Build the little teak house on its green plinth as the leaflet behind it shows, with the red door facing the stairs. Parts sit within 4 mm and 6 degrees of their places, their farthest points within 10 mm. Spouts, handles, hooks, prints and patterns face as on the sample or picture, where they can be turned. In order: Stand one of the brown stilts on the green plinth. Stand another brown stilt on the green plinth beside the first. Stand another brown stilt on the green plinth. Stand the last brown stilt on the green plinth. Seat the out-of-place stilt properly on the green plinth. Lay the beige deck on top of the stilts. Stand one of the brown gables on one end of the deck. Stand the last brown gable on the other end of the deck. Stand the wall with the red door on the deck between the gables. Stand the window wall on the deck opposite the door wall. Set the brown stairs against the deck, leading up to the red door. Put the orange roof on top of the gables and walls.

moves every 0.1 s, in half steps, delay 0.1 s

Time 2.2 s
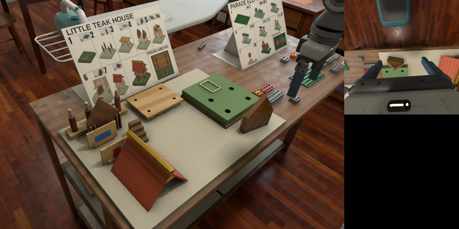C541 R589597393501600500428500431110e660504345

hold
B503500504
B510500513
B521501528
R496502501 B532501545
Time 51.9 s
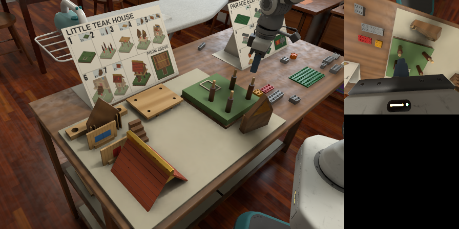C541 R577622451498600500452499412000e614507386

R504526499
R500518500
R500512500
R500512500
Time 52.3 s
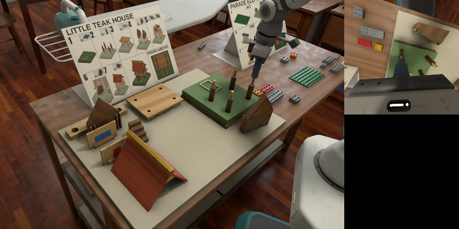C541 R578627451500600499452499412000e613508390

R500512500
R500516500
R500520500
R500520500
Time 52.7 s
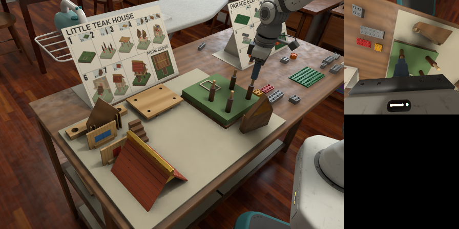C541 R578629451500600499452499412000e612508391

R500520498
R500524500
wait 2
R500530500
R500534500
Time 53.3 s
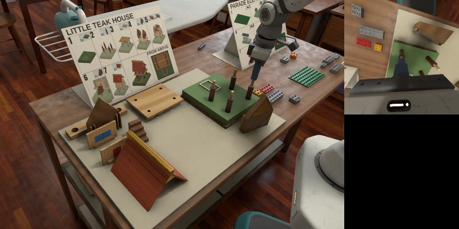C541 R578629451499600500452499412000e612509391

hold
hold
R500518500
R500500500
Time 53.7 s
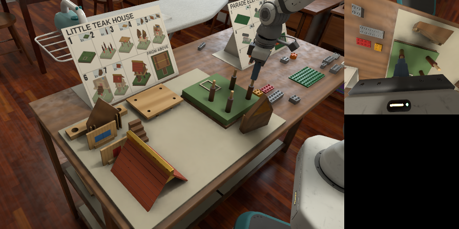C541 R578629451499600500452500412000e612509391

R500484500500500500500
R498468500500500502540
R490452501497502505540
R476448505491502509540
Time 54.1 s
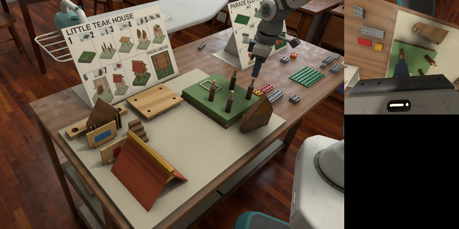C541 R578626451499600499452499412000e613508389

R454462506484506514540
R439480508477508521540
R427496512471508524540
R423502513469508526540
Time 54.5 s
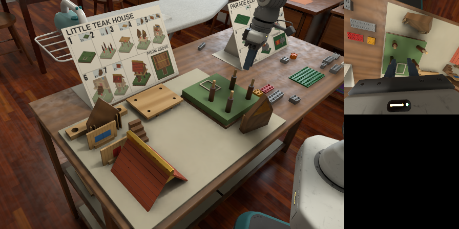C541 R570619452490599489449486415030e613508391

R423504511469510526540
R423504511469510526540
R425506512469510526540
R425508512469510526534
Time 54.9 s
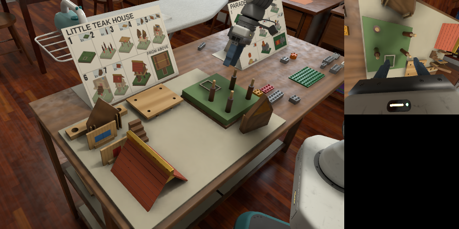C541 R553619455469590468449456426070e607514404

R425510512469510526500
R425512512470510528500
R427514514470510528500
R429514514469510526500
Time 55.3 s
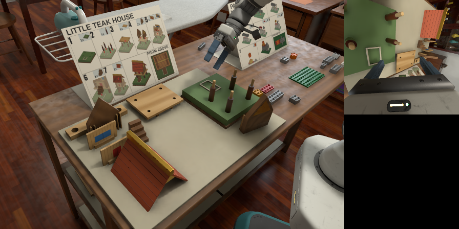C541 R537621457451574453455433441100e601522417

R429516514471510526500
R429518514471510526500
R431520514469510526500
R431520514469510526500
